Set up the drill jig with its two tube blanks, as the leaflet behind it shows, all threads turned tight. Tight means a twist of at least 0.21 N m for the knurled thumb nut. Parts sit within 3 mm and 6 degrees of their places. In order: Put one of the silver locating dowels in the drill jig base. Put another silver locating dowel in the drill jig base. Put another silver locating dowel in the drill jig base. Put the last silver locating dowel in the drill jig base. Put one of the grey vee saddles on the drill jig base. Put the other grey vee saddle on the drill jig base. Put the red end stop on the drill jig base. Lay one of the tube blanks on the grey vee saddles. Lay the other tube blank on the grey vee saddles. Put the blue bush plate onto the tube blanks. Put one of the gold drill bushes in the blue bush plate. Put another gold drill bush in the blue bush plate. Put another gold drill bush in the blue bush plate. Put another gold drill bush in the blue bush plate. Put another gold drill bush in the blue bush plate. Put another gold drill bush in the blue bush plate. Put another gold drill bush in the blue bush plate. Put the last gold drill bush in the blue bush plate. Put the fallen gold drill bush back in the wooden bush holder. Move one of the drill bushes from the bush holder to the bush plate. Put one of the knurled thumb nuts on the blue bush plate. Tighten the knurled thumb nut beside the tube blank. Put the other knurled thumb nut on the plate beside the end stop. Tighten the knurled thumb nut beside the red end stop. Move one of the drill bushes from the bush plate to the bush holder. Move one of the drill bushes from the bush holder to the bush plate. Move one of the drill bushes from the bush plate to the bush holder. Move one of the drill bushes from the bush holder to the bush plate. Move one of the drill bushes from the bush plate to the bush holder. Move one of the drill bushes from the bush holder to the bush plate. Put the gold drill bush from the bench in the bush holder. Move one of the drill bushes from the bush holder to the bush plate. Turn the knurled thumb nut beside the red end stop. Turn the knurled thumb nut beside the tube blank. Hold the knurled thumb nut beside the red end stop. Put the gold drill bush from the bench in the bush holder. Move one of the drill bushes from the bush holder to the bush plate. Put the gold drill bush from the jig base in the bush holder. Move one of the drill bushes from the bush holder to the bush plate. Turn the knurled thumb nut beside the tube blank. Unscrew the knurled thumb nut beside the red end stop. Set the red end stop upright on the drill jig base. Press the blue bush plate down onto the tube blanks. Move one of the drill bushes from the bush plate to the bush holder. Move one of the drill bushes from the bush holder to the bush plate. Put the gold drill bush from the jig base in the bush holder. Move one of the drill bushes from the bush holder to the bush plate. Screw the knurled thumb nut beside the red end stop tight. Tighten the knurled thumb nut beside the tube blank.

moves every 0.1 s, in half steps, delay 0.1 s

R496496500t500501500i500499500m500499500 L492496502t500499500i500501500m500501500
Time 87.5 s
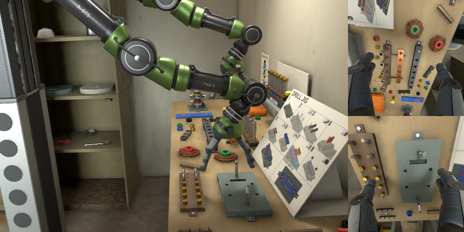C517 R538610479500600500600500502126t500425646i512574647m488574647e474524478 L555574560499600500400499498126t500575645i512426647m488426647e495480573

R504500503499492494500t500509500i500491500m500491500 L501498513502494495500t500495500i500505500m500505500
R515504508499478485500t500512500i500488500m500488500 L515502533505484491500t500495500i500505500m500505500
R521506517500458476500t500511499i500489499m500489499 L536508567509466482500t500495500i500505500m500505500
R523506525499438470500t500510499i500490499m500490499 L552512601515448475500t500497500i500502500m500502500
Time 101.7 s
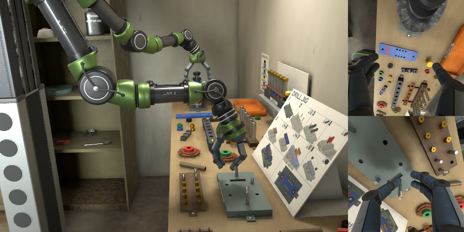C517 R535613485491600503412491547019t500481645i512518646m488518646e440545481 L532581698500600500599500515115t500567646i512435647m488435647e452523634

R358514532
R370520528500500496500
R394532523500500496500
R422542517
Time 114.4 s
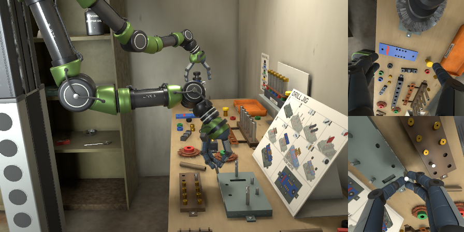C517 R532613485506600497412506548000t500491645i512510647m488504645e428548480 L532581698500600500599500515115t500567646i512435647m488435647e453523634

R519528475497500495500
R507522488
hold
hold
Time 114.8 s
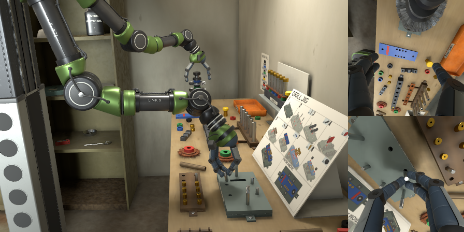C517 R537617480509599495413510547000t500491645i512510647m488504645e432547480 L532581698500600500599500515115t500567646i512435647m488435647e452523634

R499500498
hold
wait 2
R499506498499500507500
R502510499497502512500
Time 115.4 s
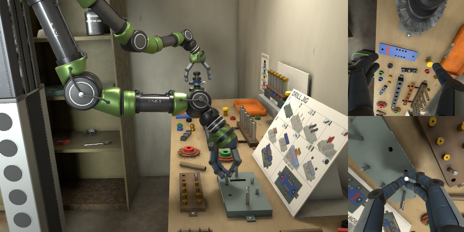C517 R537618480509599495413511547000t500491645i512510647m488504645e432547480 L532581698500600500599500515115t500567646i512435647m488435647e452523634

R500510500498502514500
hold
R499504498504500514500
R505502496510500517500
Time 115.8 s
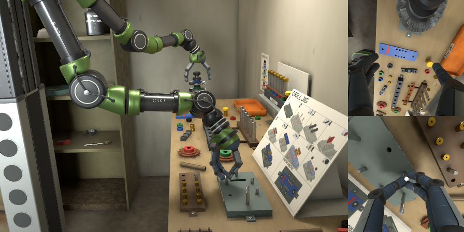C517 R537620480503600494413506548000t500491645i512510647m488504645e436546480 L532581698500600500599500515115t500567646i512435647m488435647e452523634

R506502493513500523500
R506502490513500523500
hold
hold
